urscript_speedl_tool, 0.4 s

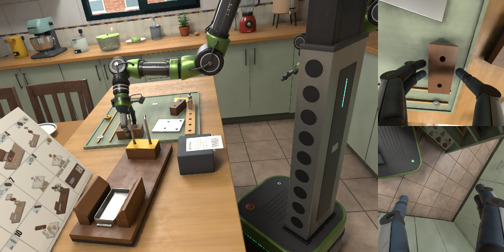R 495 530 1306, -24 91 34, -53 -42 74, 126, tips 0 -75 146, 12 74 147, -12 74 147. L -295 482 928, 0 100 0, 0 0 -100, 57, tips 0 37 145, 12 -37 146, -12 -37 146. Base. Camera 1386, -5 47 88, 99 11 0

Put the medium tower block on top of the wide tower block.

speedl(in_tool([0.000, 0.000, 0.000, 0.00, 0.00, 0.00]), a=5) # right
rq_move(0) # right
set_thumb([0.000, 0.000, 0.000]) # right
set_index([0.000, 0.000, 0.000]) # right
set_middle([0.000, 0.000, 0.000]) # right
speedl(in_tool([0.000, 0.000, 0.000, 0.00, 0.00, 0.00]), a=5) # left
rq_move(152) # left
set_thumb([0.000, -0.012, 0.000]) # left
set_index([0.000, 0.014, 0.000]) # left
set_middle([0.000, 0.014, 0.000]) # left
set_base([0.000, 0.000, 0.000])
